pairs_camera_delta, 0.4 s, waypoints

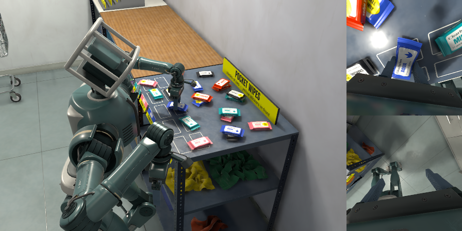R -40 223 1087, -1 81 58, -15 58 -80, 110. L 20 -55 1856, -1 82 57, -27 55 -79, 43. Base. Camera 1065, 1 -81 -58

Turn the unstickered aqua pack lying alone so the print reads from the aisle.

R: position x=+0 y=+0 z=+0 rotation rx=-0.1 ry=+0.0 rz=-0.1 | L: position x=+3 y=-23 z=-7 rotation rx=-0.2 ry=+26.4 rz=+18.2 grip=-1
